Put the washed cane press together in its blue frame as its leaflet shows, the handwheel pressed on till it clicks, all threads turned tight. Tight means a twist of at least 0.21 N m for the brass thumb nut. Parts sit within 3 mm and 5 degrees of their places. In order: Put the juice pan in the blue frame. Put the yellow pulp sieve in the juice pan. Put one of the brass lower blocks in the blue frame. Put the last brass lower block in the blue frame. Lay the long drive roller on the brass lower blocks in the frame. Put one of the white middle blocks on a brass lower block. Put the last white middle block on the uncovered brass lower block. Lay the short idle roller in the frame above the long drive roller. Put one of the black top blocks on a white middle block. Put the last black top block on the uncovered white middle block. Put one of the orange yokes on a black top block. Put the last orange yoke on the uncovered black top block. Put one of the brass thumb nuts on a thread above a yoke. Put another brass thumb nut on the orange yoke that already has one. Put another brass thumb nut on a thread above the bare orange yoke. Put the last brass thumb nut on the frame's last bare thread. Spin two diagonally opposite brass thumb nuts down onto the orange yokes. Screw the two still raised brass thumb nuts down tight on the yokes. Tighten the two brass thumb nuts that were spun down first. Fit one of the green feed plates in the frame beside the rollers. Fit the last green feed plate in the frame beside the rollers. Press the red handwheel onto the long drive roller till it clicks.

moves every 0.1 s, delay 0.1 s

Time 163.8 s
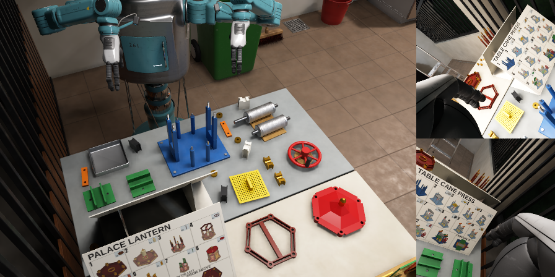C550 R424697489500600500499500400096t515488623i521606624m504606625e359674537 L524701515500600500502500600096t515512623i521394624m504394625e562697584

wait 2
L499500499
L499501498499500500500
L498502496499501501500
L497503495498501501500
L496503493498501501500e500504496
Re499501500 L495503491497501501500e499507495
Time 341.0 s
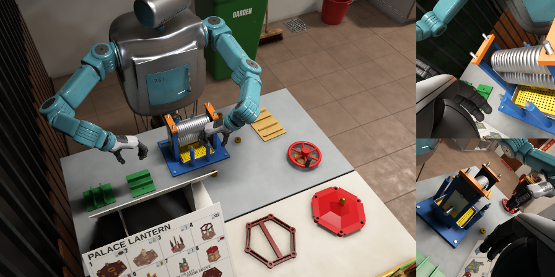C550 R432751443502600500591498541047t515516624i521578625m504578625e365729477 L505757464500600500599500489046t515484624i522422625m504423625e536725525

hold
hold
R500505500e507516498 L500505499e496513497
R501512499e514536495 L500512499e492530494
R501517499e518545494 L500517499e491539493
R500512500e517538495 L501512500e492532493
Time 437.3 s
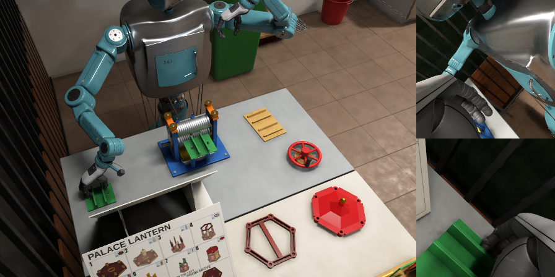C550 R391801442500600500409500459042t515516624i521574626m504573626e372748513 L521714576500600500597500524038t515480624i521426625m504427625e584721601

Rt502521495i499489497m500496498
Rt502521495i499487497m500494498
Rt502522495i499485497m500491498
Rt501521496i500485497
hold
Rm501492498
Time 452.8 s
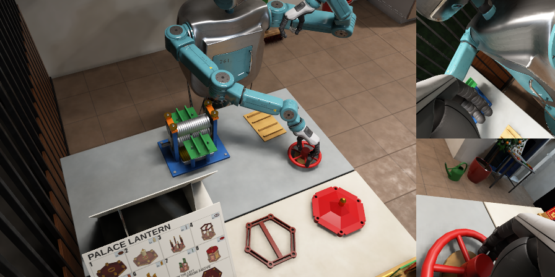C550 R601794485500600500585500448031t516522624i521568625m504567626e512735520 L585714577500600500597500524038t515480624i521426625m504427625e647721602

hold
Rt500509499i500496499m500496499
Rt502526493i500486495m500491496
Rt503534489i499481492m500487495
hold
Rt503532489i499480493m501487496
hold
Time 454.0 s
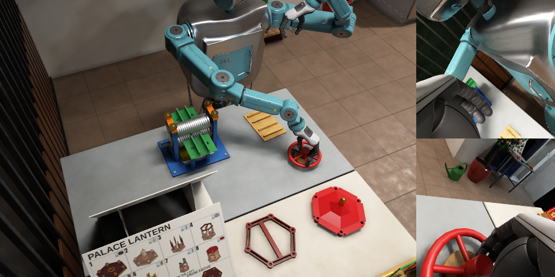C550 R601792485500600500585500448026t516524624i522565625m504565626e512733519 L585714577500600500597500524038t515480624i521426625m504427625e647721602

R492456497501504500500t504540482i498476489m501484493
R484453494501507500500t505544479i498473488m501483492
R477454491502508500500e476472485
R470458488502508500500t504543480e471473484
R465462487502508500500e466477485
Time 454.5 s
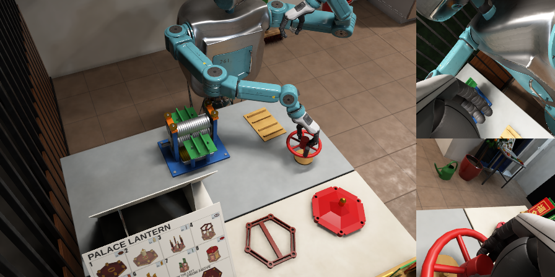C550 R595772482500600501580501440025t516525624i520565625m504565626e504723513 L585714577500600500597500524038t515480624i521426625m504427625e647721602

R460467485502508500500e464483485
R457470484502508499500e460484487
R455475484502508498500e456488489
R453478484502508497500e454490491
R451482484503508497500e454495493
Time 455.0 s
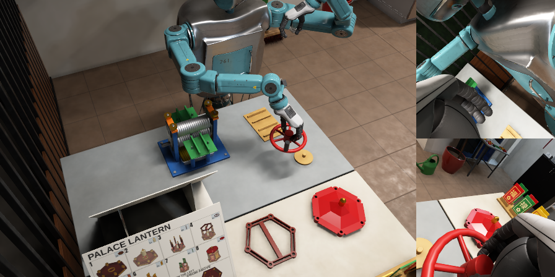C550 R574755475503600504571501429025t516525624i520565625m504565626e484713506 L585714577500600500597500524038t515480624i521426625m504427625e647721602

R451485483503508496500e453498496
R450487484504507495500e452500499
R449489484504507495500e453502502
R449492484505507494500e453505505
R449494485505508493500e453506508
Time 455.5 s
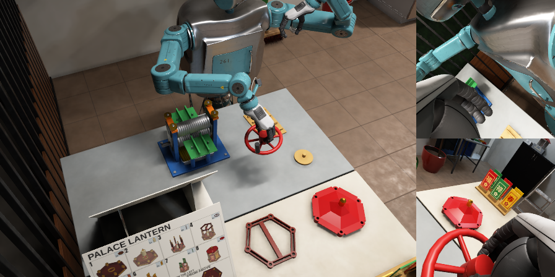C550 R548748466512599509560500420025t516525624i519565625m504565626e459713504 L585714577500600500597500524038t515480624i521426625m504427625e647721602

R448496485506508492500e456506510
R447497485506507492500
R446499486507506491500
R447501487508507490500
R447502487509507489500
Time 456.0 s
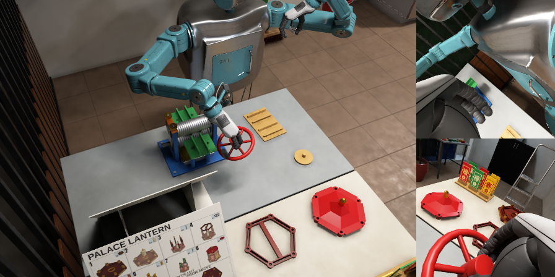C550 R521746459529594517549501413025t516525624i519565625m504565626e435717510 L585714577500600500597500524038t515480624i521426625m504427625e647721602

R446504488509507489500
R446506489510507488500t503543480m501482492
R446507491511507487500
R446509492511506487500
R446511493512506487500
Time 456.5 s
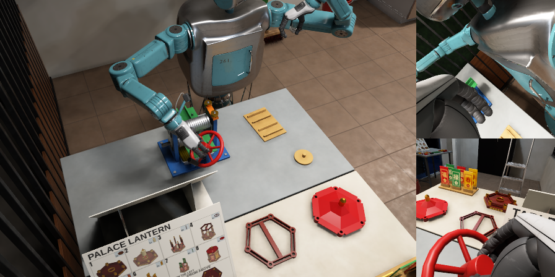C550 R493748453551582527538507408025t515525624i519565625m503565626e418723520 L585714577500600500597500524038t515480624i521426625m504427625e647721602

R447514495513507486500e486503512
R448516497514507485500
R449517499514507485500
R451519503515506485500
R454522507515506485500
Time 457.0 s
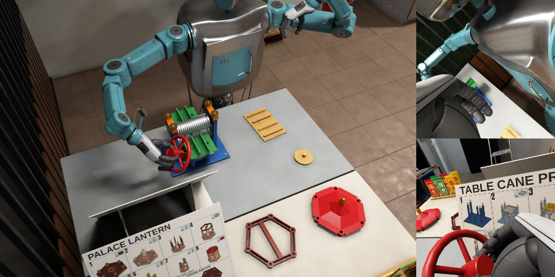C550 R463756451575554537530523407025t514525624i519565625m502565626e411728527 L585714577500600500597500524038t515480624i521426625m504427625e647721602

R457524510515506486500
R462526515516505486500
R467528520516505486500e501521503
R474530526515504487500e496522511
R479531532514503488500e492520516
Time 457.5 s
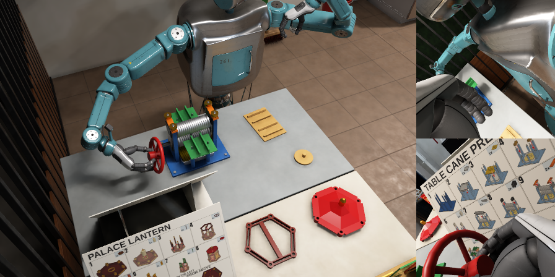C550 R445767457589524540529539412025t514525624i519565625m502565626e411735528 L585714577500600500597500524038t515480624i521426625m504427625e647721602

R488528533511501491500e489516520
R495524532508500493500e488514522
R502518527505499495500e489511521
R505512520504499497500e491507517
R505506511e494503510
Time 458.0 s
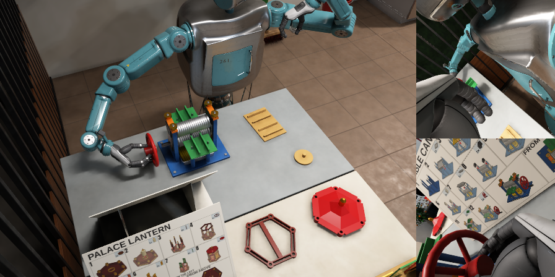C550 R439780473592502540534549420025t514525624i519565625m502565626e405743538 L585714577500600500597500524038t515480624i521426625m504427625e647721602

R502501504501500499500
Rt504543479i501474489m502482491
hold
R501500500
R502499500501500500500t508540481i491486494m503475489
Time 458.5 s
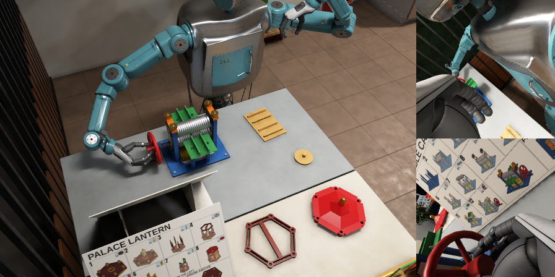C550 R440782476592500540535550421020t511528623i529557623m502568626e404744541 L585714577500600500597500524038t515480624i521426625m504427625e647721602

R504498500502500500500t511538482i491489496m504466485
R505498501
R505498502t514536483i496487494m506462482
R504499502t507531484i499487492m503466485
R504501502t507526486i499481490m500492498
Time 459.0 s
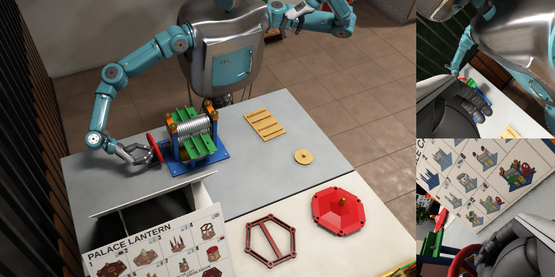C550 R442781476592499540535551422000t513546618i520551622m505551620e403743541 L585714577500600500597500524038t515480624i521426625m504427625e647721602

R504501502t502488506i501509504m500508505
R503500501t502492506i500506504m501503505
Rt502495505i500504503m501500503
Rt501501502i500499501
Rt501504500i500496500m500497500
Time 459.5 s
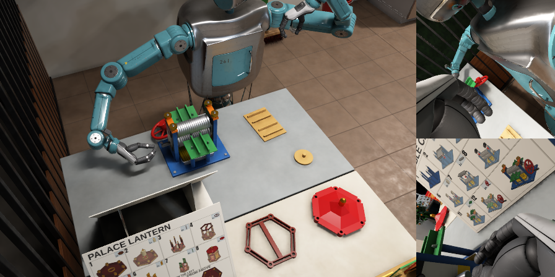C550 R444781477592499540535552422001t515539624i521556625m504554625e402742543 L585714577500600500597500524038t515480624i521426625m504427625e647721602

Ri500496500
Rt500503500i500496500
Rt502519492i499489495m500494497
R501500500t505535481i498479488m501488493
R502500501t505535480i498478488m501488493
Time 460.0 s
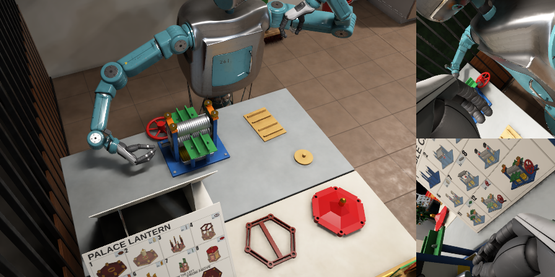C550 R444781477592499540535551422000t515543624i521552625m504551625e402742542 L585714577500600500597500524038t515480624i521426625m504427625e647721602

R502500501t504525487i499484492m500492496
R502500501t503516492i499489495m499495498
R502500501t502508496i501494497m500498499
R503500501t502500499i505498500m501501501
R503500501t501497500i502501501m500501501
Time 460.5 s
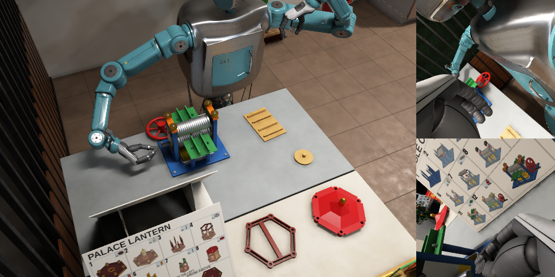C550 R445781478592499540535552422000t513546623i520553625m503549624e402742543 L585714577500600500597500524038t515480624i521426625m504427625e647721602

R502500501m500501501
R502500501
R503500501
R503500502t500502499i500498499m500499499
R502500501t501519491i499487493m501494496
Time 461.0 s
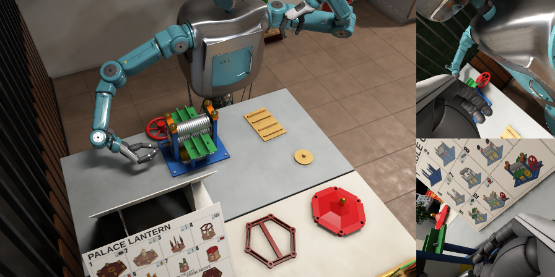C550 R446781478592499540535551422000t515543623i522555626m503550625e401742544 L585714577500600500597500524038t515480624i521426625m504427625e647721602

R502500501t503531482i498478488m501489493
R502500501t502523489i498485493m501492496
R502500501t502512494i499492496m501496498
R503500501t501503498i500497499m502498499
R503500501t499492503i499505503m501501501
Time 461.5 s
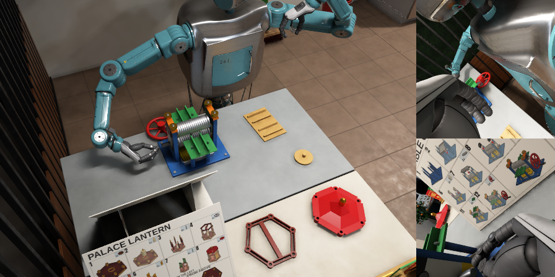C550 R447781479592499540535551422000t514553619i524548623m502548624e401742545 L585714577500600500597500524038t515480624i521426625m504427625e647721602

R502500501t499490503i499506503m501501501
R502500501i500504502
R503500501t498492502
R503500501t498492502
R502500501
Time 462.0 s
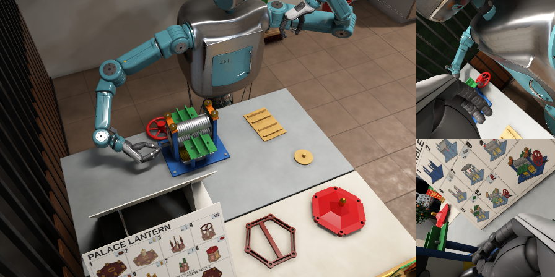C550 R449781479592499540535552422000t515549620i523555626m504548625e401742545 L585714577500600500597500524038t515480624i521426625m504427625e647721602

R502500501
R502500501
R503500501
R503500501
Ri500499500
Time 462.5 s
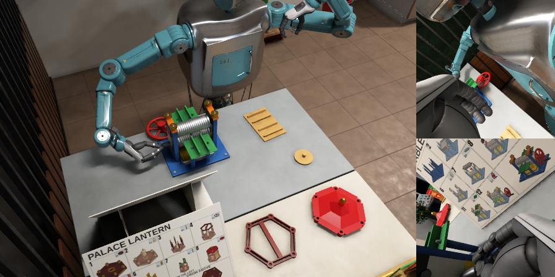C550 R450781480592499540534552422000t515547620i523555626m504548624e400741546 L585714577500600500597500524038t515480624i521426625m504427625e647721602

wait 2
R501500501
hold
R500500501i499499499
R499499500
R500499500i499499499
R502500500
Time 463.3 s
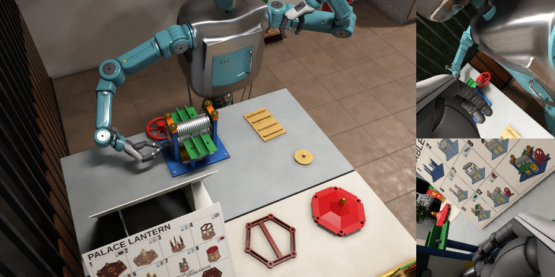C550 R450781480592499540535551422000t515546620i523555626m504548624e400742546 L585714577500600500597500524038t515480624i521426625m504427625e647721602

R502501501
R502500501i500498500
R502500501m499503501
hold
R501501500
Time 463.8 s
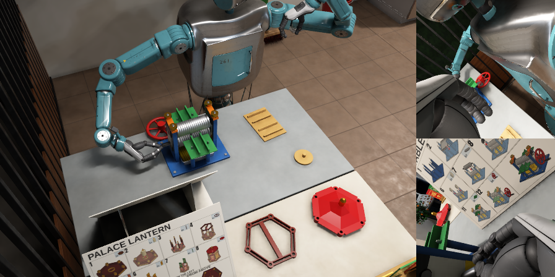C550 R450781480592499540534551421000t515546620i523554626m504547624e400741546 L585714577500600500597500524038t515480624i521426625m504427625e647721602

R501501499
R501500500t498496501i499498499
R502499501
hold
R503499501
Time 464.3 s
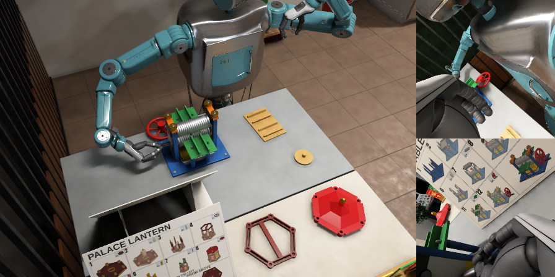C550 R450781480592499540534552422000t515545620i522553626m503548624e400742546 L585714577500600500597500524038t515480624i521426625m504427625e647721602

hold
R502500500
hold
hold
R502500501i500498499
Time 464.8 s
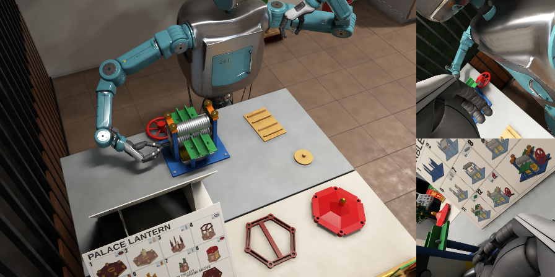C550 R450781480592499540534552422000t514545620i522553626m503548623e400742546 L585714577500600500597500524038t515480624i521426625m504427625e647721602

hold
R503500501
Rm499503502
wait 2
Rm499504503
R502501502500499500500
R500502502t499497501
hold
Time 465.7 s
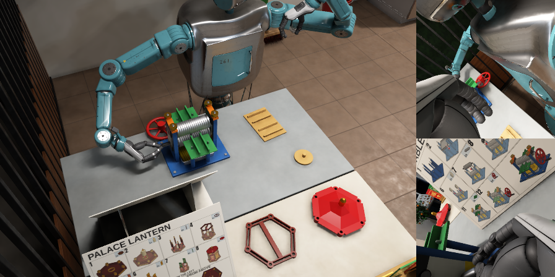C550 R450781480592499540535551422000t514544620i522553625m503547623e400742546 L585714577500600500597500524038t515480624i521426625m504427625e647721602

hold
R499499500t499498500
Rt500508496i499492497m501496498
R501499501t503524487i498482491m502491494
R502500501t505535478i497475485m502486491
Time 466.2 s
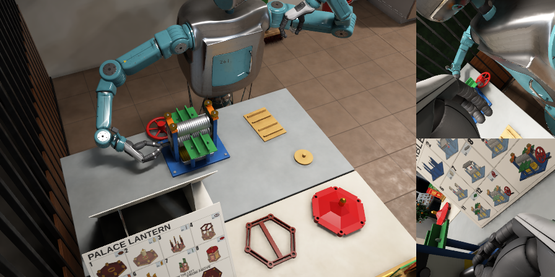C550 R450781480591499541535552422000t513543620i522551625m502551626e400742546 L585714577500600500597500524038t515480624i521426625m504427625e647721602

R503500501t504526485i499481489m502490494
R503499502t503517490i501485493m501492496
R503497502t502510494i501491497m499494498
R501498503t502502497i503496499m501497499
R500498502t501495500i505501501m501499500
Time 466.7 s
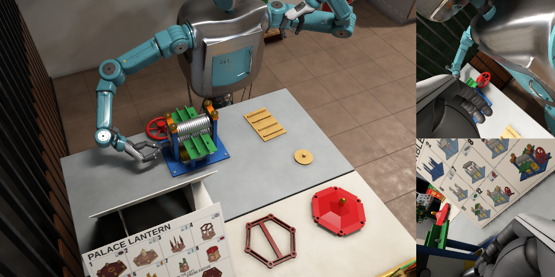C550 R450781480592500540535552422000t512547619i519551625m502550625e400741546 L585714577500600500597500524038t515480624i521426625m504427625e647721602

R501499500t500493501i501503501m501500500
R503500500t500494502m501499500
Rt501499502i500501500m501498499
R502499501t502507500i499496498m501496498
R503499501t502509500i499495498
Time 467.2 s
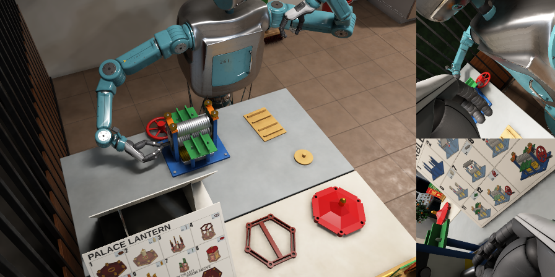C550 R451781480591499540535552422000t513541619i522553626m503552626e400742546 L585714577500600500597500524038t515480624i521426625m504427625e647721602

R504500501t502510499i499495498m501495497
R504500501t503511498i499494498m501494497
R504500501t503511497i499493497
R503500501500499500500t503512496m501493496
Rt503513496i499492496
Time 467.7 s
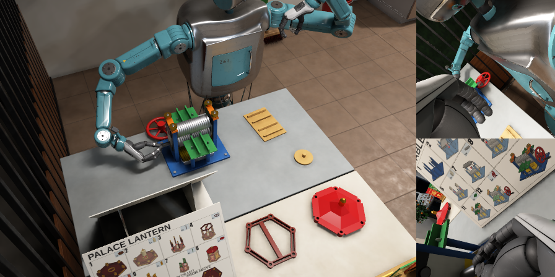C550 R450781480591499540535551422000t513545622i522552625m503553627e400742546 L585714577500600500597500524038t515480624i521426625m504427625e647721602

R504500500t503514495i499491496m502492496
R503500501t503511497i498492497
R502499501t503511496i498491496
Rt503512496i498490496
Rt503513495i499488495m500492496
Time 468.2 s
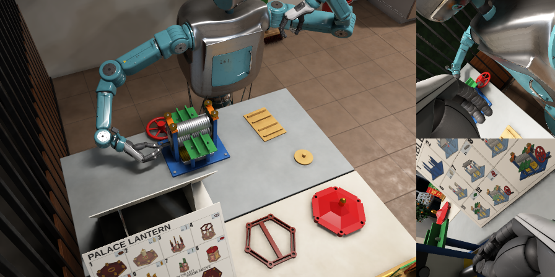C550 R450782480591500541535552422000t514548622i521553625m504552626e400742546 L585714577500600500597500524038t515480624i521426625m504427625e647721602

R501498500t504514494
R501497501t504515493i498487494m500491495
Rt504515493m501491495
R500498500t504516493i498486494
R500498500t505517492i498486493m502490495
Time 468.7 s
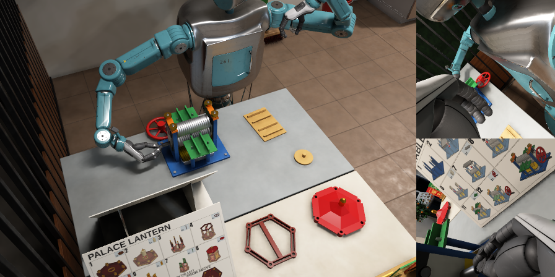C550 R450781480591500541535552422000t513550622i521552625m503552626e400742546 L585714577500600500597500524038t515480624i521426625m504427625e647721602

R501498501t505517491i498485493
R502499501t505518491m502489494
R503500501t505517491
Rt505517491
R503499501t505518490i497486493
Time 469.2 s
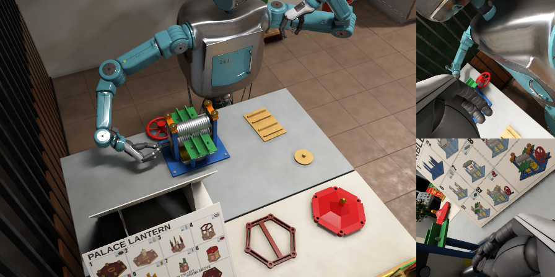C550 R450782480591500541535552422000t513550622i522551625m504552626e400742546 L585714577500600500597500524038t515480624i521426625m504427625e647721602

R504498501t505519490i497485493
R503498501t505518491i498486493
Rt505511495i501489495m500492496
Rt504506498i500493497m500493497
Rt503501500i500496499m500495498
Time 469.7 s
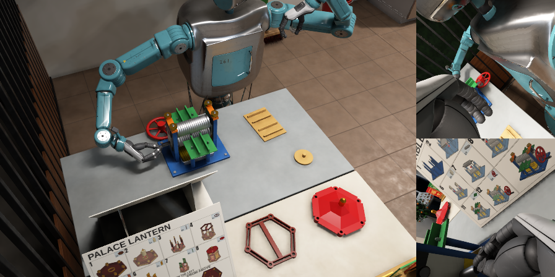C550 R450782480591500541535552422000t513550621i521552625m504552626e400742546 L585714577500600500597500524038t515480624i521426625m504427625e647721602

Rt503500500i499497499m501496498
R502499501t503502500m501495498
R502498500i499494498
R501498499t503504499i499494497
Rt503505498i499493497m501494497
R501499499t504506498i499492497
R500500499t504507497m501493496
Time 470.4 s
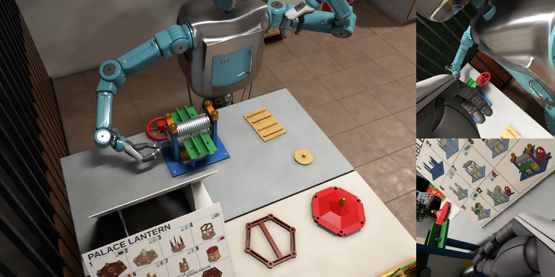C550 R450781480591500541535552422000t513550622i521553625m503553626e400742546 L585714577500600500597500524038t515480624i521426625m504427625e647721602

R501499501t504508497i499491497
R502499502t504509496i499490496
Rt504510496m501492496
R503499501t504511495i499489495
Rt504512495
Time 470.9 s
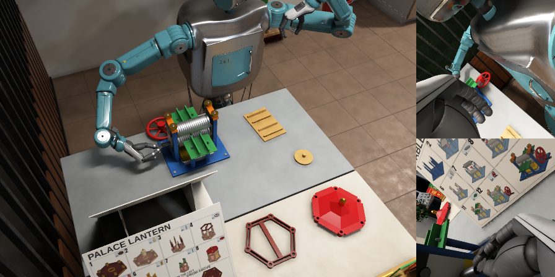C550 R450781480591500541535552422000t513550622i521552625m503552626e400742546 L585714577500600500597500524038t515480624i521426625m504427625e647721602

R503499502t504510496i499490496
Rt505513494i499488495m501491496
Rt505514493i498488494
R503499501t505515493i498487494m501490495
R502499501t505516492
R501500501t505513494i499489495m502491496
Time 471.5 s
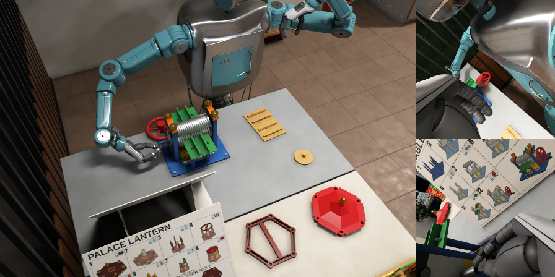C550 R450781480591500541535551422000t512551621i521551625m503552626e400742546 L585714577500600500597500524038t515480624i521426625m504427625e647721602

R500501501t505511495i499491496m502492496
R501500501t504506498i499494498m502493497
R502500502t504501500i500497499m501495498
Rt503499501i500498499
R503499502t503501500i500496498
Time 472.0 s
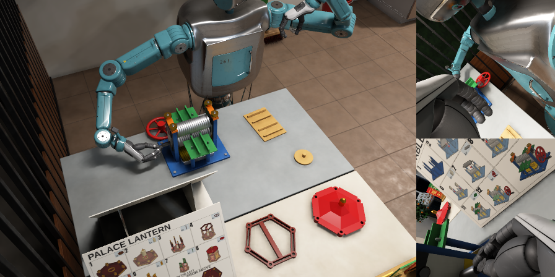C550 R450782480591499541535551422000t513550622i521553625m504553627e400742546 L585714577500600500597500524038t515480624i521426625m504427625e647721602

R503500502t503502499i499495498
R501500502t503503499m500494497
R500499503t503504499i499494498
R500499502t503505498i499493497m501493496
R500499501
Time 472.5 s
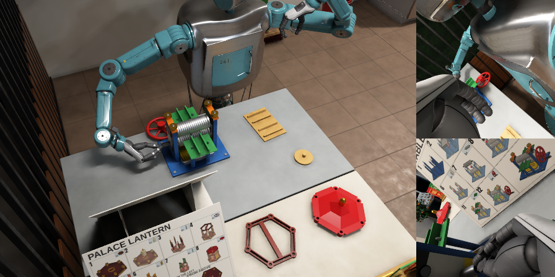C550 R450781481591500541535551422000t513550622i522553625m503553626e400742546 L585714577500600500597500524038t515480624i521426625m504427625e647721602

Rt503500500i499496498m501495497
R500498500t503499501i499497499m500495498
R499498500
R500499500
R502500500t503501499i499495498
Rt503502499m501495497
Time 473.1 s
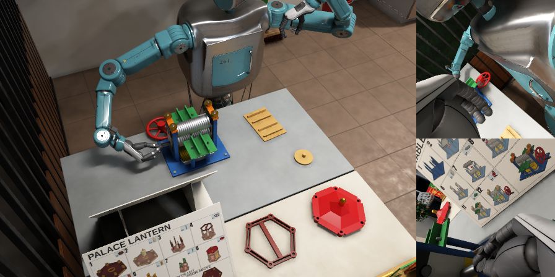C550 R449781481591500541536551422000t513549622i522553625m503553626e400742546 L585714577500600500597500524038t515480624i521426625m504427625e647721602

R503500501t503504499i499494498
Rt503499501i499497499m501496498
R503500502
Rt503500500
hold
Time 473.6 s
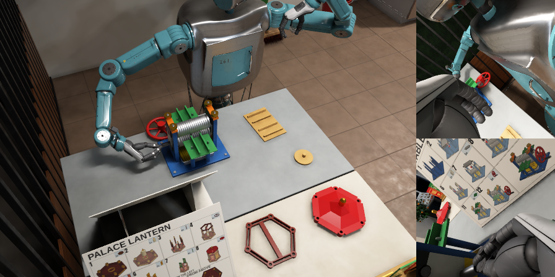C550 R450781481591500541535551422000t513549622i521553625m503552626e400742546 L585714577500600500597500524038t515480624i521426625m504427625e647721602

R503499501
R502499501
R501498500
R502497498
hold
R501497498
R500498499t503502500i500495498
